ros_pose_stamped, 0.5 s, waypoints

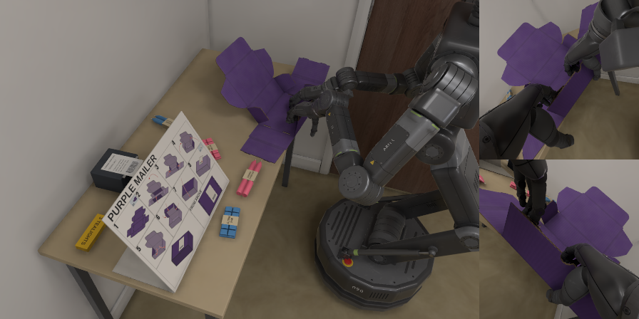R 452 -24 788, 20 10 -97, 93 28 22, 60, tips 15 9 124, 21 84 125, 3 83 123, -13 79 122, -28 80 109. L 397 107 838, 6 -2 -100, -91 40 -7, 79, tips 15 0 124, 21 -95 125, 4 -93 125, -12 -94 122, -27 -92 108. Base. Camera 92 1179 1769, 33 -62 -71, -88 -48 1
right_pose: {position: {x: 0.4517, y: -0.0237, z: 0.7878}, orientation: {x: 0.589, y: 0.800, z: 0.102, w: 0.052}}
right_gripper: {position: 0.0599}
right_thumb: {thumb_x: 0.0151, thumb_y: 0.0089, thumb_z: 0.1243}
right_index: {index_x: 0.0209, index_y: 0.0844, index_z: 0.1254}
right_middle: {middle_x: 0.0029, middle_y: 0.0832, middle_z: 0.1233}
right_ring: {ring_x: -0.0127, ring_y: 0.0795, ring_z: 0.1221}
right_little: {little_x: -0.0275, little_y: 0.0798, little_z: 0.1090}
left_pose: {position: {x: 0.3972, y: 0.1069, z: 0.8382}, orientation: {x: -0.545, y: 0.838, z: -0.026, w: 0.021}}
left_gripper: {position: 0.0789}
left_thumb: {thumb_x: 0.0151, thumb_y: -0.0003, thumb_z: 0.1244}
left_index: {index_x: 0.0208, index_y: -0.0954, index_z: 0.1253}
left_middle: {middle_x: 0.0041, middle_y: -0.0930, middle_z: 0.1255}
left_ring: {ring_x: -0.0122, ring_y: -0.0936, ring_z: 0.1216}
left_little: {little_x: -0.0268, little_y: -0.0921, little_z: 0.1081}
base: {forward: 0.0000, left: 0.0000, turn_left: 0.000}

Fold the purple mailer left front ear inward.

right_pose: {position: {x: 0.4470, y: -0.0234, z: 0.7750}, orientation: {x: 0.589, y: 0.803, z: 0.086, w: 0.032}}
right_gripper: {position: 0.0578}
right_thumb: {thumb_x: 0.0155, thumb_y: 0.0101, thumb_z: 0.1243}
right_index: {index_x: 0.0209, index_y: 0.0834, index_z: 0.1255}
right_middle: {middle_x: 0.0038, middle_y: 0.0810, middle_z: 0.1250}
right_ring: {ring_x: -0.0126, ring_y: 0.0776, ring_z: 0.1220}
left_pose: {position: {x: 0.4476, y: 0.1669, z: 0.8806}, orientation: {x: -0.402, y: 0.911, z: -0.084, w: -0.042}}
left_gripper: {position: 0.0787}
left_thumb: {thumb_x: 0.0151, thumb_y: 0.0005, thumb_z: 0.1245}
left_index: {index_x: 0.0212, index_y: -0.0931, index_z: 0.1252}
left_middle: {middle_x: 0.0039, middle_y: -0.0931, middle_z: 0.1255}
left_ring: {ring_x: -0.0125, ring_y: -0.0940, ring_z: 0.1215}
left_little: {little_x: -0.0275, little_y: -0.0943, little_z: 0.1073}
base: {forward: -0.0001, left: 0.0000, turn_left: 0.000}
